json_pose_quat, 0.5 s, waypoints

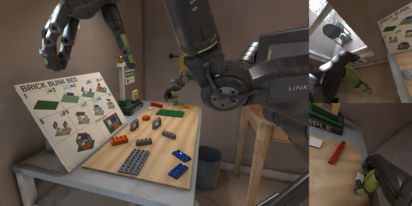R 289 -709 22, 2 1 -100, 60 -80 1, 28, tips 16 17 107, 16 76 107, 6 44 74, -10 40 66, -21 39 59. L 582 135 336, 0 0 -100, -100 0 0, 96, tips 15 12 123, 21 -106 124, 4 -106 125, -13 -107 122, -28 -104 102. Base. Camera 510 443 348, -9 -96 -27, -100 9 0
{"right": {"position": [0.289, -0.709, 0.022], "rotation": [0.001, -0.948, -0.318, -0.010], "gripper": 0.028, "thumb": [0.016, 0.017, 0.107], "index": [0.016, 0.076, 0.107], "middle": [0.006, 0.044, 0.074], "ring": [-0.010, 0.040, 0.066], "little": [-0.021, 0.039, 0.059]}, "left": {"position": [0.582, 0.135, 0.336], "rotation": [0.000, 0.707, -0.707, -0.001], "gripper": 0.096, "thumb": [0.015, 0.012, 0.123], "index": [0.021, -0.106, 0.124], "middle": [0.004, -0.106, 0.125], "ring": [-0.013, -0.107, 0.122], "little": [-0.028, -0.104, 0.102]}, "base": [0.000, 0.000, 0.000]}

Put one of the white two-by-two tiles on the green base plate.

{"right": {"position": [0.278, -0.710, 0.024], "rotation": [-0.003, -0.949, -0.314, -0.015], "thumb": [0.016, 0.017, 0.106], "index": [0.016, 0.077, 0.107], "middle": [0.006, 0.044, 0.075], "ring": [-0.010, 0.041, 0.066], "little": [-0.021, 0.039, 0.060]}}
